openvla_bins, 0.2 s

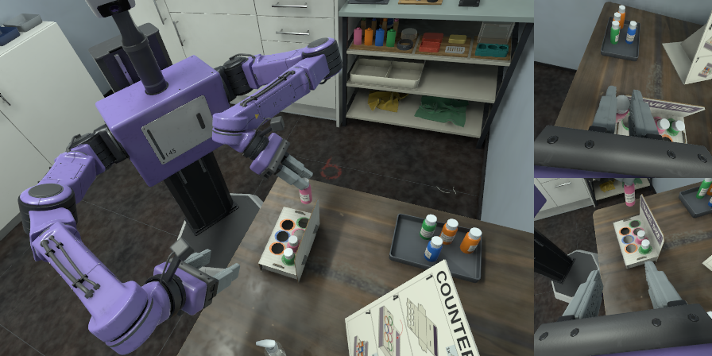R -93 168 643, 49 -12 86, 85 28 -45, 60. L 86 3 786, 82 56 16, -39 73 -56, 21. Base. Camera 777, -17 -65 -74

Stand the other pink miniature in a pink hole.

128 128 128 128 128 128 163 120 157 120 128 126 126 0 128 128 128
